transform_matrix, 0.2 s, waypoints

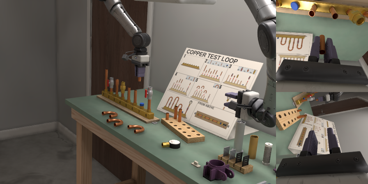R 104 -245 233, 0 100 -1, 0 1 100, 27. L 144 388 195, 0 0 -100, 9 100 0, 14. Base. Camera -902 -1077 586, 56 79 -26, 82 -57 5
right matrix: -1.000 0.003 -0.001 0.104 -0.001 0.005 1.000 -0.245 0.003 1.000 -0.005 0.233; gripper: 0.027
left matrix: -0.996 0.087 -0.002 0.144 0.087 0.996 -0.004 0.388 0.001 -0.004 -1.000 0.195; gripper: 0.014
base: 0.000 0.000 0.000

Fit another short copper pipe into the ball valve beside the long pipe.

left matrix: -0.998 0.061 -0.002 0.136 0.061 0.998 -0.004 0.441 0.001 -0.004 -1.000 0.203; gripper: 0.000
